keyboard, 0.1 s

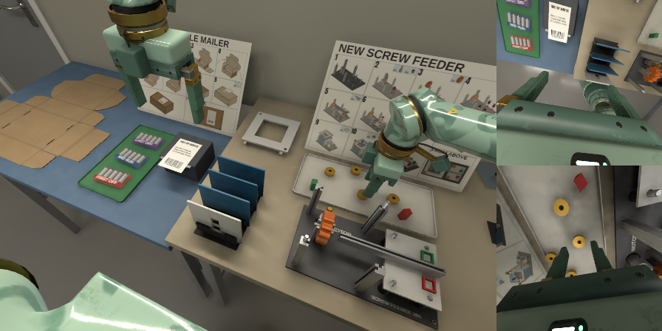R 294 475 341, 0 100 -1, -39 -1 -92, 42. L -138 249 344, 0 100 0, 92 0 -39, 110. Base. Camera 1383, 0 76 65, 100 0 0

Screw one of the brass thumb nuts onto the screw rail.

R> d1 f1
